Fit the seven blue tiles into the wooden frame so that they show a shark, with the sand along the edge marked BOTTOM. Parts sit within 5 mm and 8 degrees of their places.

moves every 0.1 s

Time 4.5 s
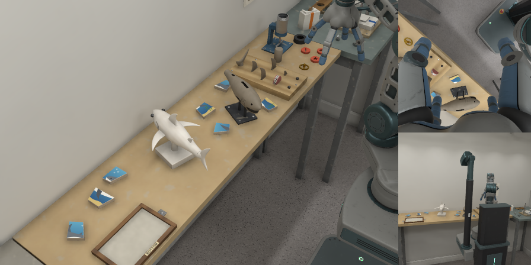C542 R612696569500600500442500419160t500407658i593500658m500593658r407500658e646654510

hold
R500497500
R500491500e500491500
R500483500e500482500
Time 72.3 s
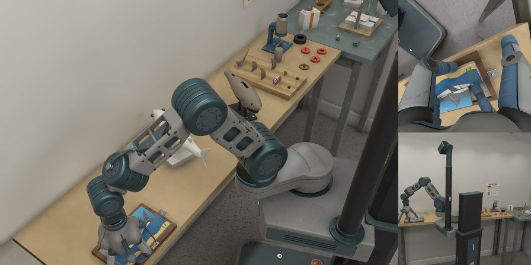C542 R453756412507600505405505531044t500468657i599500656m500531657r401500656e501649434

hold
R500500500
hold
Rt500507497m500489496r499500499
Rt500503499m500496499r499500500
R500501500t500499500m500501500r500500501
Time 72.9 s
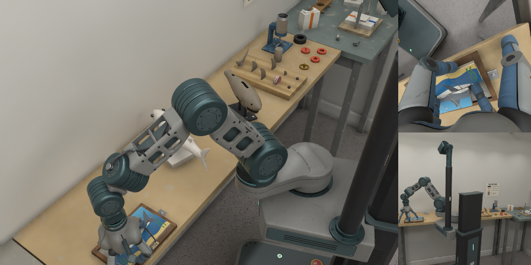C542 R454757412507600505405505531045t500468657i599500656m500532657r400500655e501649434

R500500500t500497500m500503500r501500500
R500499500t500494500m500504499r501500500
R500496500t500487500i512500493m500511499r495500497
R501493500t500491500i515500491m500509500r487500491
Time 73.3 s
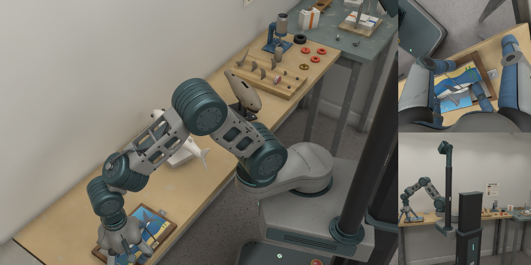C542 R453756412507600505405505531058t500461657i601500654m500538657r399500655e501648434

R500487501i514500491r480500486
R500482502i512500491r484500488
R497477510500501500500i510500492
R494476520500503500500i508500493r495500495
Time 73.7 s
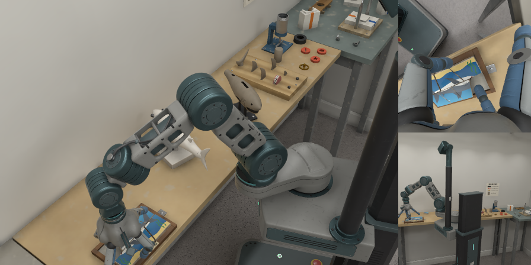C542 R454750413507600505405505531068t500456657i617500644m500543657r382500643e504646436

R488480535500505500500i505500495r496500496
R484485548499507501500i503500497
R482491556499508502500r498500498
R482496559499509502500
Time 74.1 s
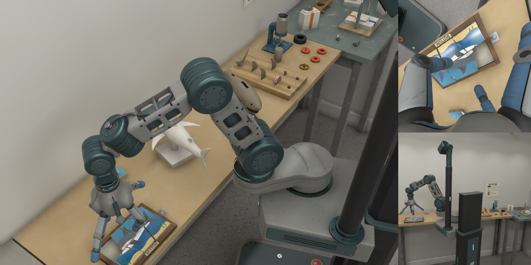C542 R447742432506600503408504540068t500456657i623500638m500543657r377500639e505643447

R482500559499509502500r499500499
R481502559499509502500
R482503560499509502500
R484505560499510503500
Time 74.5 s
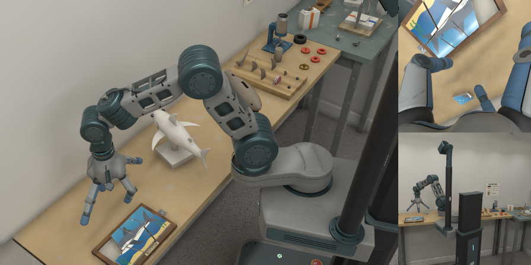C542 R440742454504600501414503550068t500456657i624500638m500543657r376500638e501644460

R487509558500511503500
R489512555500512502500
R494515544500511501500
R498517533500510501500
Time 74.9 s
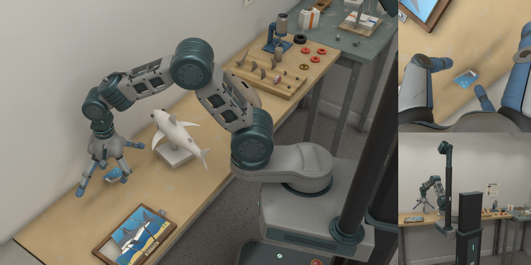C542 R435748479501600500424501565068t500456657i624500638m500543657r376500638e497647472

R502515519500507501500
R502512509500504501500
R501506503
hold
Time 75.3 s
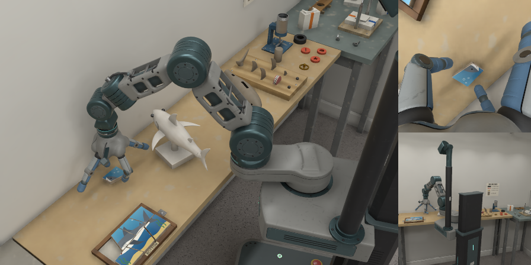C542 R436753485500600500429500570068t500456657i624500638m500543657r376500638e495648475

hold
hold
R501504500t500492500m500509500
R501509500
R500512500
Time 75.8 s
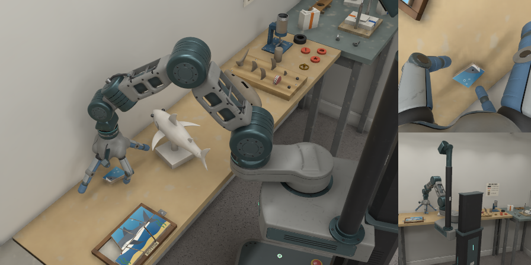C542 R436754485500600500429500570080t500450657i624500638m500549657r376500638e495648475

R500512500
R500510500
R500508500
hold
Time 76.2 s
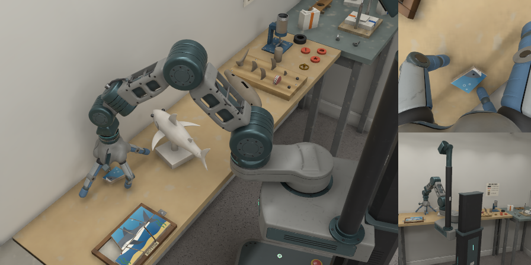C542 R436759485500600500429500570085t500448657i624500638m500552657r376500638e493650476

hold
hold
Rt500511500m500488500
R500500500
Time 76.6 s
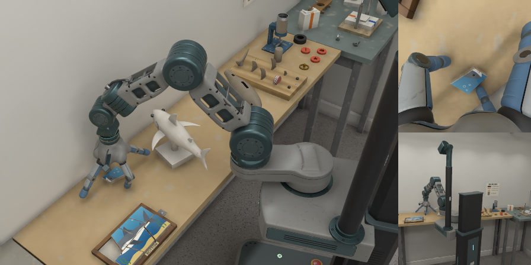C542 R436759485500600500429500570074t500454657i624500638m500547657r376500638e493650476

Rt500511500m500488500
Rt500511500m500497500
Rt500511500m500503500
Rt500511500
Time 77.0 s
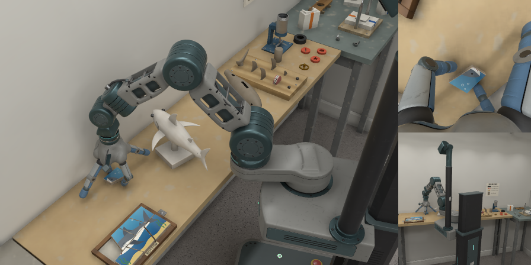C542 R436759485500600500429500570055t500468657i624500638m500542657r376500638e493650476

Rt500511500
Rt500500499i500500501m500493499
Rt500503500i501500500m500495500
Rt500503500m500489500
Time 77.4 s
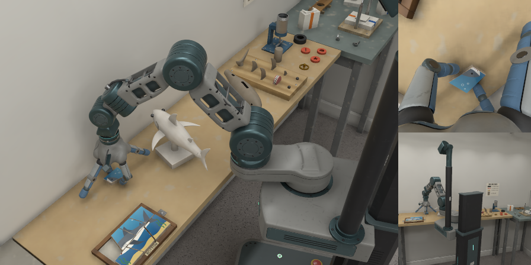C542 R436759485500600500429500570046t500474657i624500638m500539657r376500638e493650476

Rt500503501m500489501
Rm500495500
Rt500504499i499500501m500496498r501500501
Rt500509496i495500504m500491495r504500503
Rt500511495i493500506m500487494r507500506
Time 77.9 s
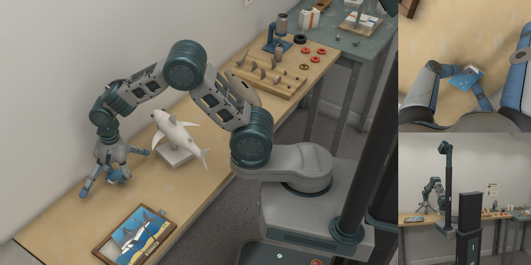C542 R436759485500600500429500570037t500477657i623500639m500534657r378500640e493650476

Rt500509496i493500506r507500506
R500498500t500509496i493500505m500486495r507500505
R500495500i493500505r507500505
R500490499i493500505r507500505
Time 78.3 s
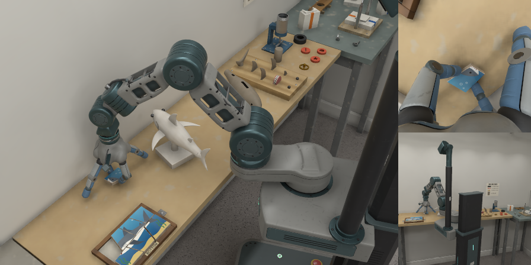C542 R436758485500600500429500570036t500478656i614500646m500534657r386500647e493650475

R500484499i493500505r507500505
R500480495500496500500i493500505r507500505
R499476488500490500500i493500504r506500504
R499477476500483499500
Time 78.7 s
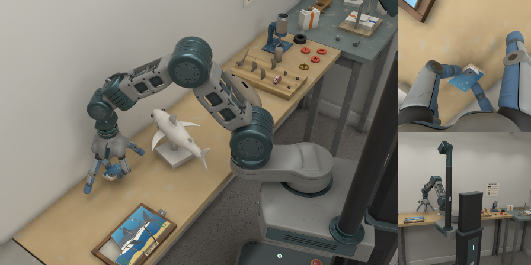C542 R436750482500600500424500565036t500478656i606500652m500534657r394500652e496647474

R500480465499477498500r501500500
R502486459499472497500i496500502
R503491456499470497500i496500502r501500500
R503494454500469497500i496500502r504500502
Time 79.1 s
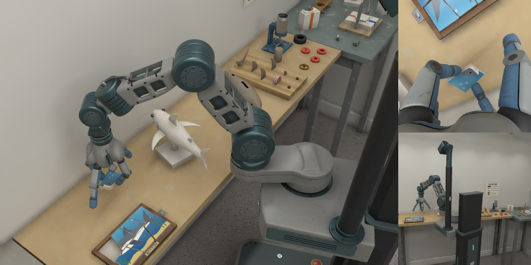C542 R436744469503600499407503537036t500478656i602500654m500534657r396500653e498645467

R503495454500469497500
R504497454500470497500i497500501r505500502
R504499454500470497500
R504500453501470497500
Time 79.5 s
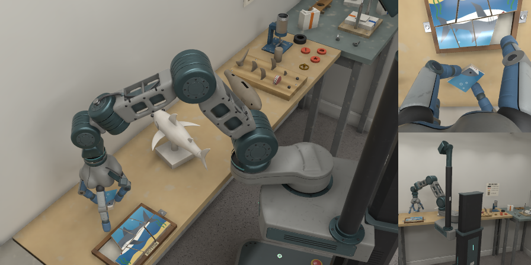C542 R438743449507600502400507493036t500478656i598500656m500534657r401500655e497647457

R504501454501470497500
R504504455501470497500
R504507456501471498500
R504511460501474499500
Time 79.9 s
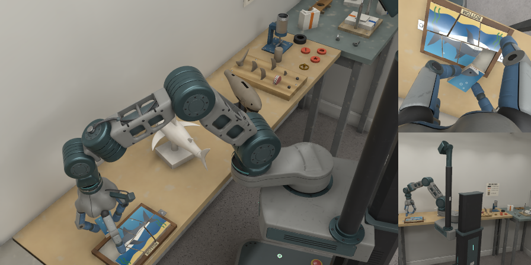C542 R439744428509599508416512447036t500478656i597500656m500534657r402500655e495650445

R503515469501480500500
R502516480501487500500
R501513490500493500500
R500509496500497500500
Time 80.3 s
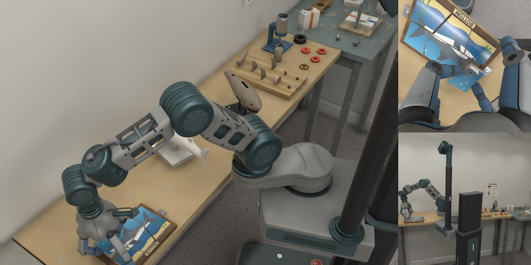C542 R440750418508599511430513430036t500478656i597500656m500534657r402500655e494654438

R500504499
hold
hold
hold
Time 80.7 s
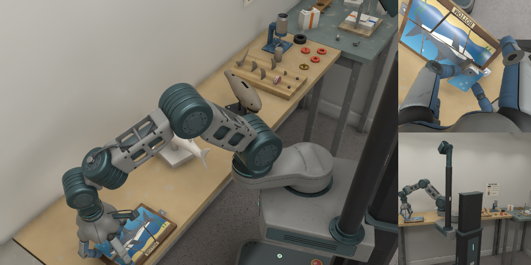C542 R440751418508599511431513429036t500478656i597500656m500534657r402500655e493655438

R502499502499499500500
R504500504498498499500
R504501504
R501503502
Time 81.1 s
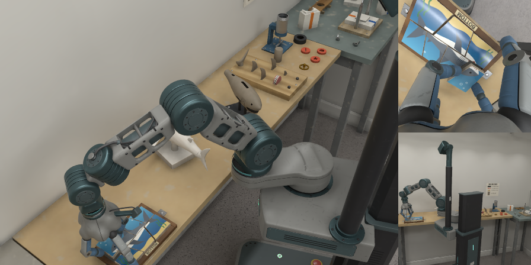C542 R441752419508599509432513428036t500478656i597500656m500534657r402500655e494654439

R500507500
R500510500
R501507501
hold
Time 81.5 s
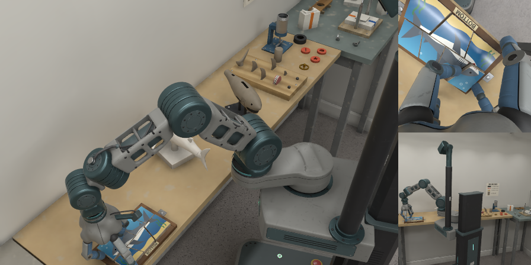C542 R442755419509599509432513428036t500478656i597500656m500534657r402500655e493655439

R501500500
R501500500
hold
hold
R500500500t500505498m500493498
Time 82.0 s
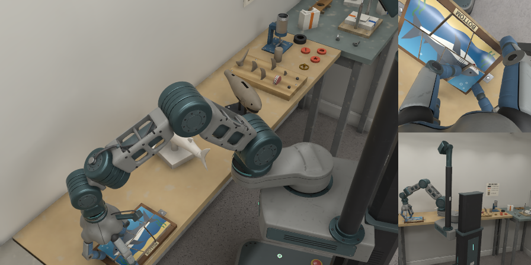C542 R442755419509599509432513428036t500478656i597500656m500534657r402500655e493655439

Rt500501500m500501500
Rt500498500m500502500
R500499500t500495500m500503500
R500497500t500482500i508500496m500510500r493500496
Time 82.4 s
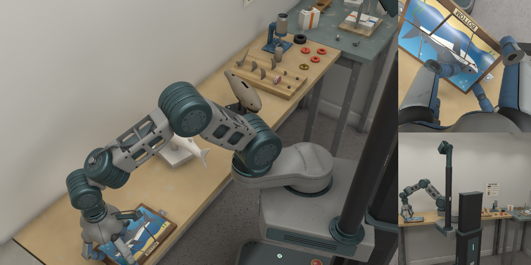C542 R442755419509599509432513428044t500474657i597500656m500537657r402500655e493655439

R500493500t500474500i517500490m500518500r484500491
R500488501t500480500i518500489m500513500r482500489
R501482502t500490500i517500489m500505500
R504474506500500501500i512500491r489500492
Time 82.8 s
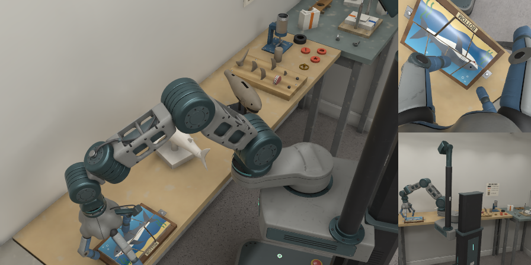C542 R442749419508599509432512428080t500451657i618500644m500550657r384500645e495653440

R509467511498500502500i508500494r492500493
R516463521495500504500i504500496r494500495
R522462530493500505500
R527464537494500504500
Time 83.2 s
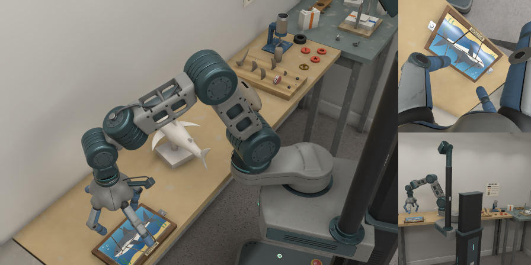C542 R449733429501600502431502427080t500451657i623500639m500550657r377500639e507642451

R528467538496500502500i501500499r499500499
R525474532e536486524
R520480526500500500500
R513487517
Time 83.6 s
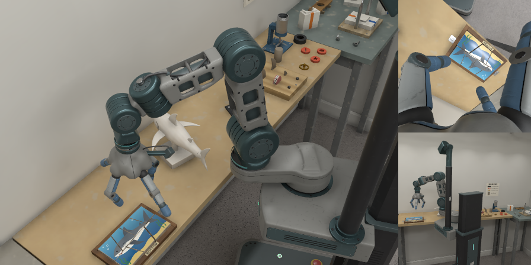C542 R459723441499600500431499427080t500451657i624500638m500550657r376500638e523635462

R508492511
R504496506
hold
R500500500
